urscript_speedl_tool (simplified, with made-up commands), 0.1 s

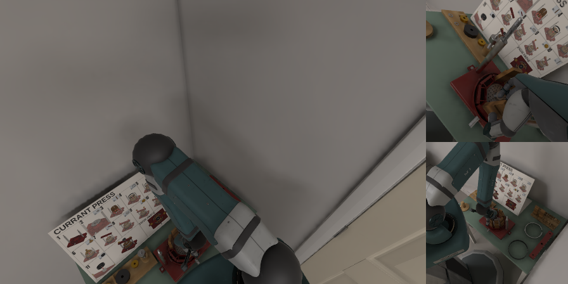R -100 937 263, 26 96 -14, -78 29 55, 23, tips 16 20 107, 17 73 108, 7 43 74. Base. Camera 1014, 0 72 69, 100 0 0

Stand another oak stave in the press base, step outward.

speedl(in_tool([-0.003, -0.026, -0.086, 0.00, 0.00, 0.00]), a=5)
rq_move(192)
set_thumb([0.000, 0.000, 0.000])
set_index([0.000, 0.000, 0.000])
set_middle([0.000, 0.000, 0.000])
set_base([0.000, 0.000, 0.00])
